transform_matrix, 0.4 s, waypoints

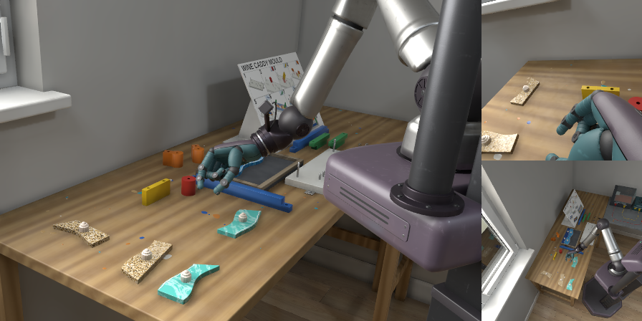R 435 240 95, -41 61 -68, 83 56 0, 15, tips 15 26 124, 16 68 126, 7 44 74, -10 41 66, -21 39 60. Camera -468 627 522, 84 -42 -35, -43 -90 6
matrix: -0.378 0.831 -0.408 0.435 0.565 0.556 0.609 0.240 0.733 0.000 -0.680 0.095; gripper: 0.015; thumb: 0.015 0.026 0.124; index: 0.016 0.068 0.126; middle: 0.007 0.044 0.074; ring: -0.010 0.041 0.066; little: -0.021 0.039 0.060

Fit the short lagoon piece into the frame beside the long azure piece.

matrix: -0.558 0.571 -0.603 0.295 0.390 0.821 0.417 0.332 0.733 -0.002 -0.680 0.053; thumb: 0.015 0.025 0.124; middle: 0.007 0.044 0.073; little: -0.021 0.040 0.059
